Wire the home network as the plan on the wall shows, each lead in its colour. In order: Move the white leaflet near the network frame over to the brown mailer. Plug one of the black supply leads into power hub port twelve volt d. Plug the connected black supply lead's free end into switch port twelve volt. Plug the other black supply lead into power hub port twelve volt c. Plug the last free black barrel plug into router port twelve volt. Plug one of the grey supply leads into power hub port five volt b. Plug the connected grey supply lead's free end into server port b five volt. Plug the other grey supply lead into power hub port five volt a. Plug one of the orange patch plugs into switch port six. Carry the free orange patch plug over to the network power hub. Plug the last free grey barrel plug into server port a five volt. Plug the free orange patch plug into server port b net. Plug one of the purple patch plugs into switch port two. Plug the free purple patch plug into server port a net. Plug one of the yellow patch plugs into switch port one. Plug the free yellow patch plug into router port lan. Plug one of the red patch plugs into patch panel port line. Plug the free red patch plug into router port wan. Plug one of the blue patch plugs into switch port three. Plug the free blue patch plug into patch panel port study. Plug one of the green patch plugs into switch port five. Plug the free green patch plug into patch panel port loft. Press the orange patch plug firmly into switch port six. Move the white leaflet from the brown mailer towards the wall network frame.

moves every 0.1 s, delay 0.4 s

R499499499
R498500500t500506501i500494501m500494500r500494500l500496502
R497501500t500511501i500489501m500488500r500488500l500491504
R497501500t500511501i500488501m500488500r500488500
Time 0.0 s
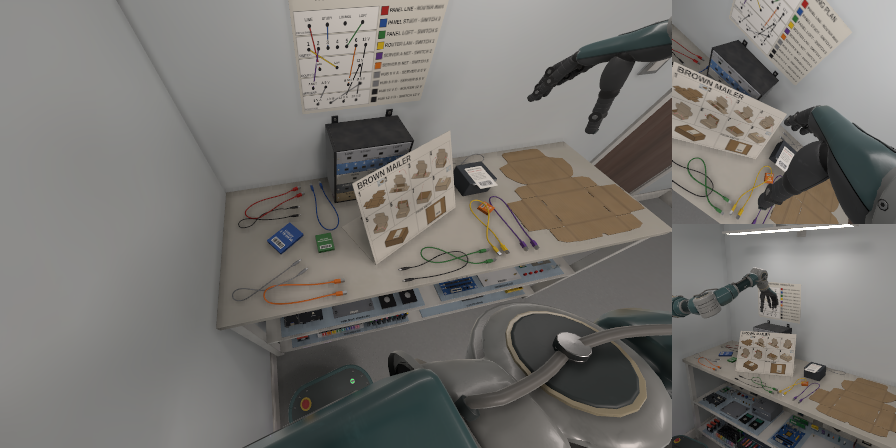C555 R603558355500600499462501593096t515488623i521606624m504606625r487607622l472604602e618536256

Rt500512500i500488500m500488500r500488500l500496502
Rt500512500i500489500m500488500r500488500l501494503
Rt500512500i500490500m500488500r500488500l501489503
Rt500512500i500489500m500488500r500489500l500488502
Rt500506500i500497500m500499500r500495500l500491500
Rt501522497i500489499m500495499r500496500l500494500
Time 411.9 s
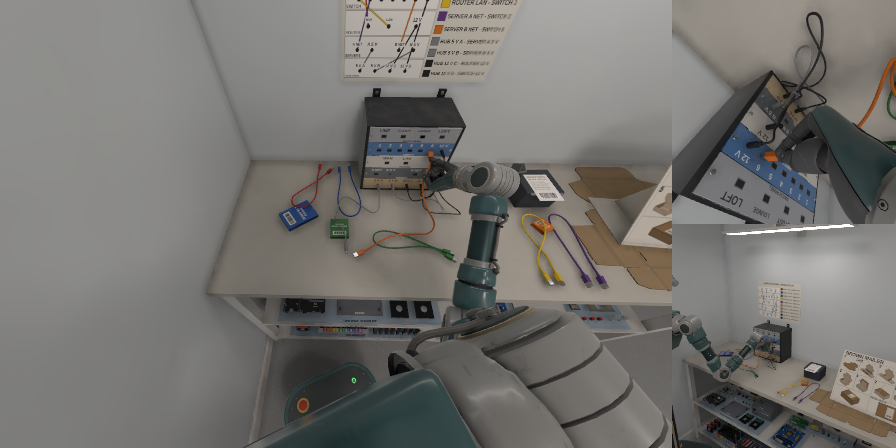C555 R570614387471500596500600499000t510546624i517550625m506544570r490540562l479540556e564628272

R500497507m500500497l500501498
R500497508499500499500m500500497r500501498l500501498
R499496509m500500497
R498496510500501500500r500501499l500501499
R497497511500501500500r500501499
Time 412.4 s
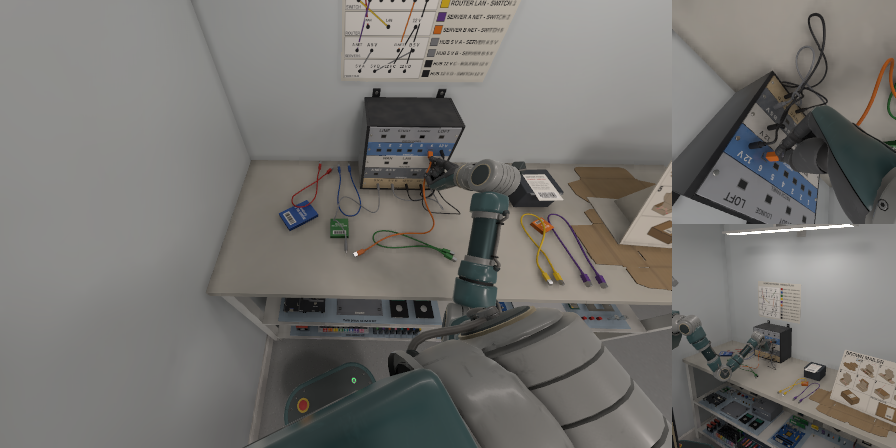C555 R571614388471502596500600498000t509547623i517551626m506545566r490541558l478540553e565627274

R497498512r500501499
R498499513500500500500
R500498514
R500498514
R499497514501501500500
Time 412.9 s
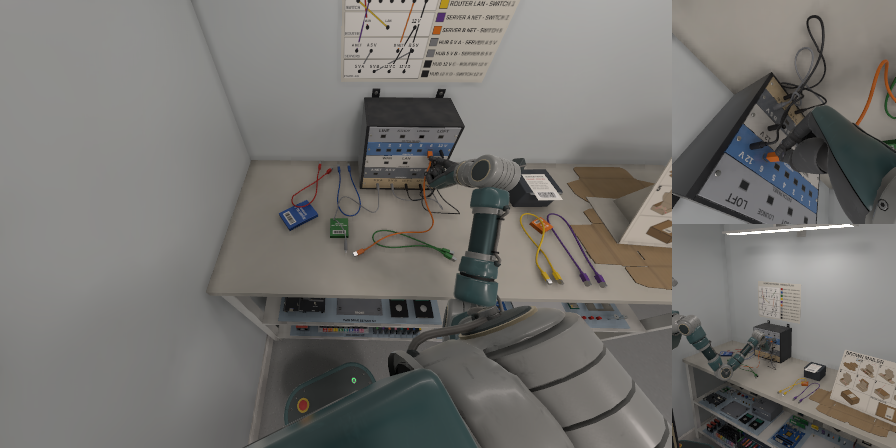C555 R571614390471505596500600495000t509548623i517551626m506546564r490542556l478542551e566626277

R496498512500501499500
R494499512
hold
hold
R495501509503500500500e500500499
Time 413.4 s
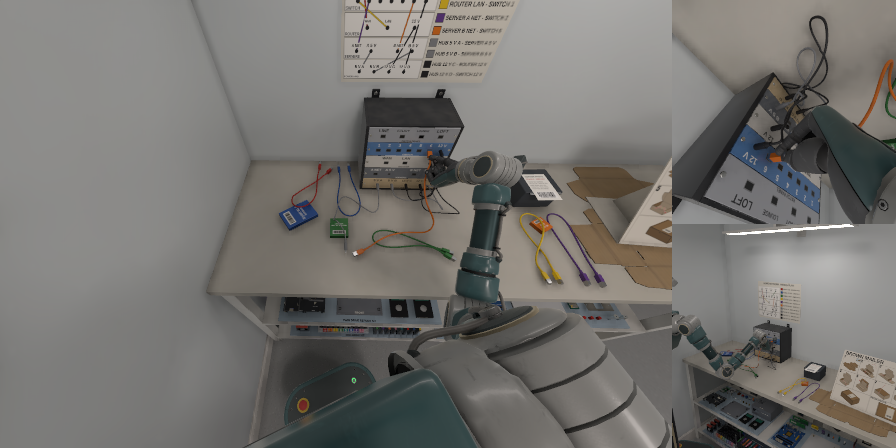C555 R572613391471506595499600494000t506549622i517552626m506546564r490543556l478542551e566625279

R495501507505500500500
R495501504506501499500
R495501502t515540474
R495500502503500499500t513528485i507465479m500499501r500499502l501499501
Rt508503497i501491495m500498506r500498506l501499503
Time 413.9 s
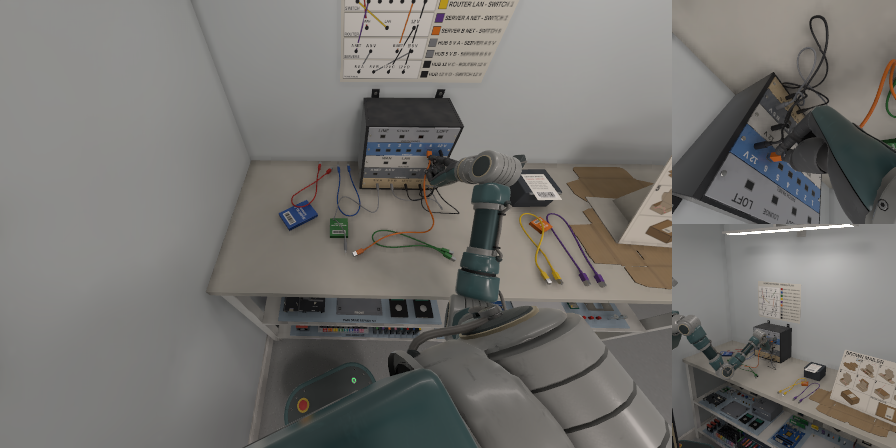C555 R571613391471505595499600495000t506549622i517552626m506546564r490543556l478542551e566625279

Rt506484501i498509499m500498509l501497506
Rt507482502i498512500l501498507
Rt509481503i497513500m500500502r500498505
Rt508486502i497513501m500500502r500499505
Rt502497500i497513501r500500505
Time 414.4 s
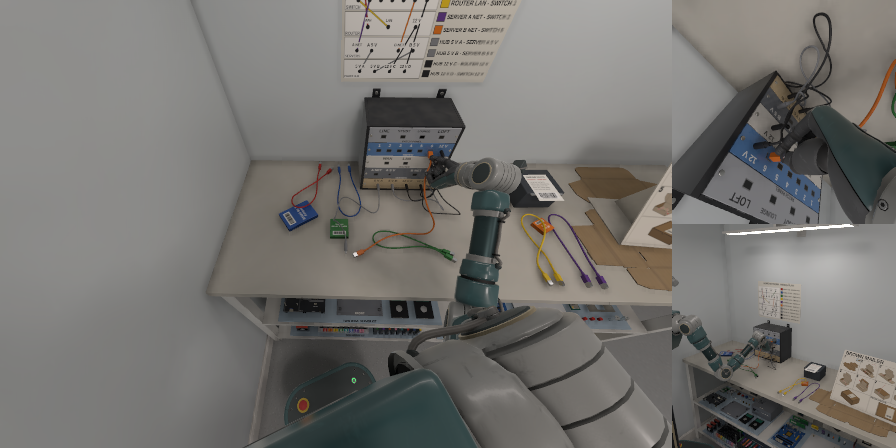C555 R572613389471501596500600499000t507546622i517552625m506544568r490541560l478541553e565627274

R496501499t499502500i497510501r500501504
R500500491i500499501
R503500482t499502500i500495500r500501501
R504499476i501494500
R504499476
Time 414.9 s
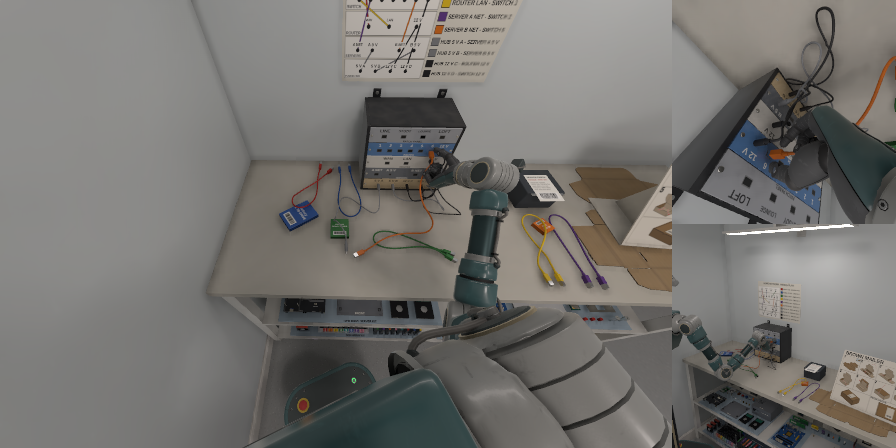C555 R571613390471500596500600500014t516527624i515568625m506544574r490539567l479539559e566627274

R502499484r500500499
hold
Rr500500498
hold
hold
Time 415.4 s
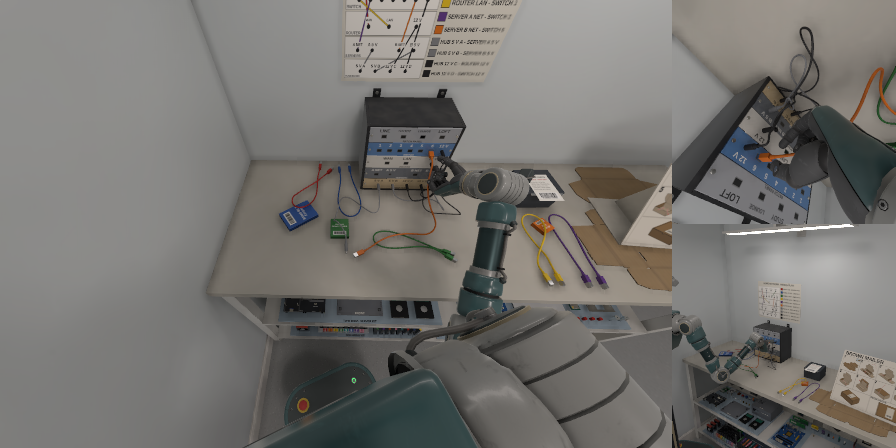C555 R573613381471500596500600500009t515530624i515564625m506544574r490540569l479539559e566629268

R499499500
R496500506
R493500513
R492500515
R494499513r500500499
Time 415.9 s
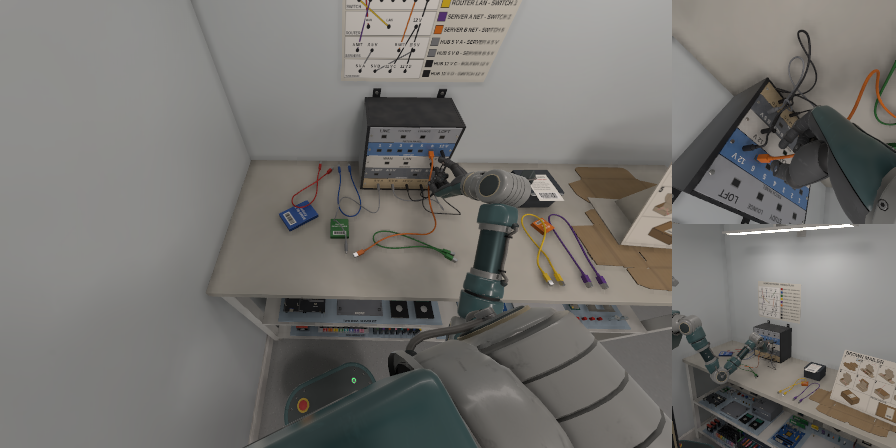C555 R573613381471500596500600500009t515530624i516564625m506544574r490540567l479539559e566629267

R497499507
Re504498503
hold
Rt500502500i500498500
Rt500505500i500496500
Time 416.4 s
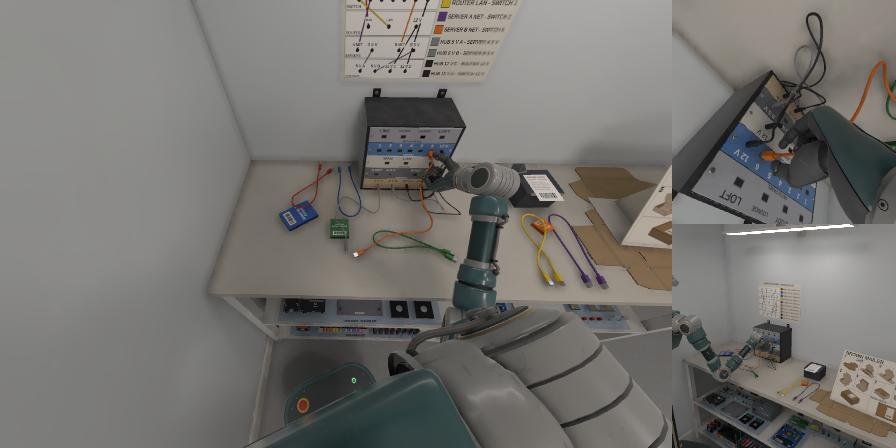C555 R570614387471500596500600500009t515530624i516564625m506544574r490540566l479539559e564628271

Ri500495500
Rt500504500i500495500
Rt500504500i501495500
Rt500504500i501495500
Rt500504500i501495500
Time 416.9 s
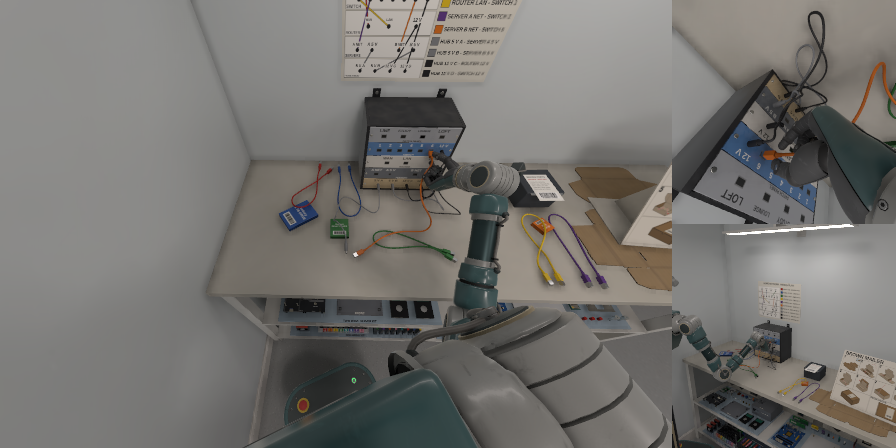C555 R570613387471500596500600500005t515533624i516561625m506544574r490540566l479539559e565628272

Rt500504500i501495500
Rt500505500i501494499
Rt500506500i500493498
Rt500507499
Rt502510496i502488496
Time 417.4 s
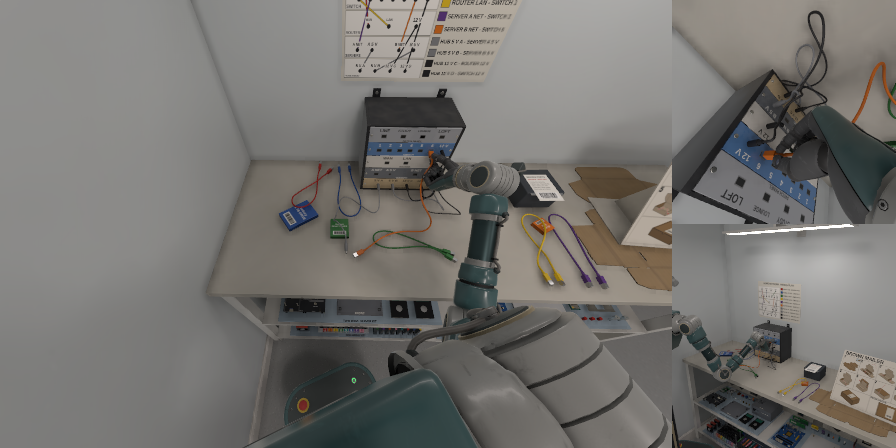C555 R570613387471500596500600500000t515538625i517555626m506544574r490540566l479539559e565628272

Rt504528487i506471486m500500497r500500498l500501498
Rt507542475i510458473r500500497l500500497
Rt507545471i510456468m500500497r500500497l501500497
R500498500m500500497r500500497l501500498
R501497500m500500497r500500497l501501498
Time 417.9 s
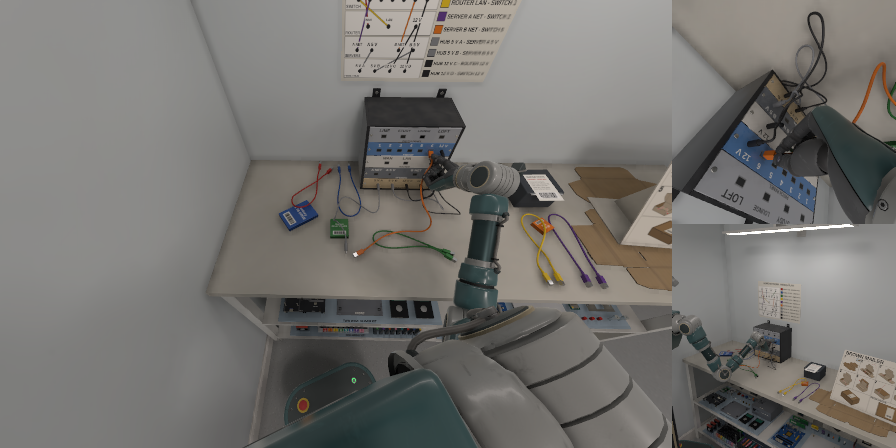C555 R570613387471500596500600500000t515540625i517552626m506544574r490540566l479539559e565628272

R501497502m500500497r500500497l500500498
R501497504m500500497r500500497l500500498
R501498504500500500500m500500497l500500498
R501498506m500500497r500501497l500501498
R501497507499501500500m500500497
